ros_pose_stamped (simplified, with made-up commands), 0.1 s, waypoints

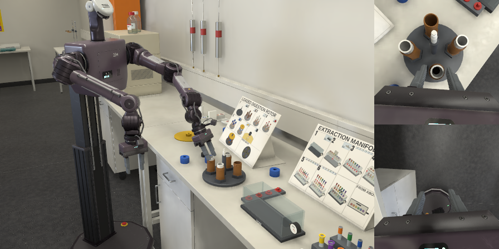R 556 -304 142, 0 0 -100, -37 -93 0, 53. L 706 56 104, 45 3 -89, 7 -100 0, 44. Base. Camera 1566 -1317 810, -56 77 -32, 81 58 -2
right_pose: {position: {x: 0.5559, y: -0.3042, z: 0.1421}, orientation: {x: -0.982, y: 0.188, z: 0.002, w: 0.000}}
right_gripper: {position: 0.0525}
left_pose: {position: {x: 0.7062, y: 0.0556, z: 0.1041}, orientation: {x: -0.972, y: -0.036, z: -0.233, w: 0.007}}
left_gripper: {position: 0.0435}
base: {forward: 0.0000, left: 0.0000, turn_left: 0.000}

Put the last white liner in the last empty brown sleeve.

right_pose: {position: {x: 0.5561, y: -0.3048, z: 0.1419}, orientation: {x: -0.981, y: 0.194, z: -0.001, w: 0.001}}
left_pose: {position: {x: 0.7053, y: 0.0557, z: 0.1139}, orientation: {x: -0.972, y: -0.042, z: -0.232, w: 0.009}}
left_gripper: {position: 0.0525}
base: {forward: 0.0001, left: 0.0000, turn_left: 0.000}
